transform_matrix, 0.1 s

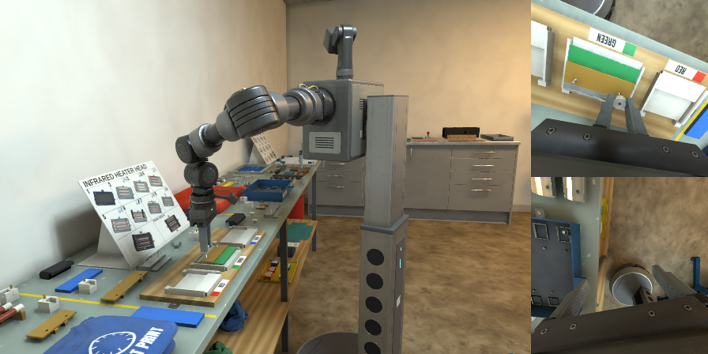R 411 -443 148, 0 0 -100, -75 -66 0, 110. L 218 595 77, 0 0 -100, -46 89 0, 21. Base. Camera -498 1322 461, 56 -81 -18, -83 -56 -2
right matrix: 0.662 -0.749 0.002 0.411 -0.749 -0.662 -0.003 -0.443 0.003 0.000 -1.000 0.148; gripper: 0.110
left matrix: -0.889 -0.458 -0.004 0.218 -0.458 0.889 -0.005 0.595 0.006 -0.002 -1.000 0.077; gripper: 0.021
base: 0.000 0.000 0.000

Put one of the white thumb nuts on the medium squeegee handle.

right matrix: 0.662 -0.749 0.001 0.411 -0.749 -0.662 -0.003 -0.443 0.003 0.001 -1.000 0.148
left matrix: -0.885 -0.466 -0.004 0.219 -0.466 0.885 -0.005 0.594 0.006 -0.002 -1.000 0.072; gripper: 0.012
base: 0.000 0.000 0.001
